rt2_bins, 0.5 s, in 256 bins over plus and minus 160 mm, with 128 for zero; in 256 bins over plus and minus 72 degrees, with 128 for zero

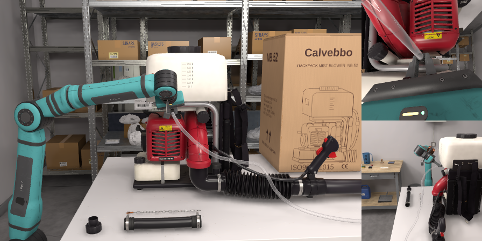R 490 484 372, -48 66 -59, -72 -68 -18, 17. Camera 1437 -517 587, -66 73 -18, 74 67 -1

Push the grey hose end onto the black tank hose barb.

0 117 140 127 129 128 128 236
